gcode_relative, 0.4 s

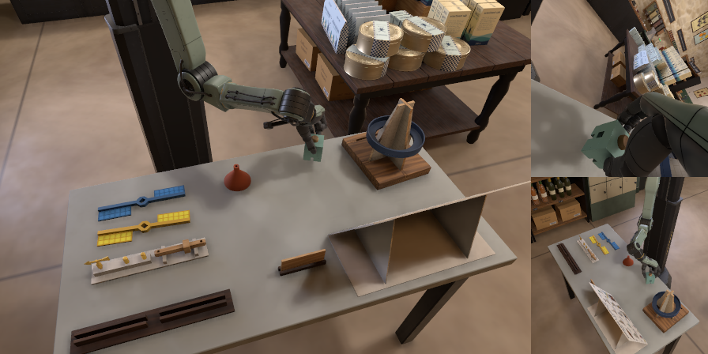R 414 303 101, 23 26 -94, -76 65 0, 52, tips 20 20 149, 31 91 150, 8 92 150, -13 50 70. Camera 1079 -274 876, -58 35 -74, 51 86 0

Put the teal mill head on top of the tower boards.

G91 G1 X1.6 Y3.9 Z6.0 A0.0 B0.0 C-1.0 S37.2
M100 (ring) 0.0 0.8 -1.5
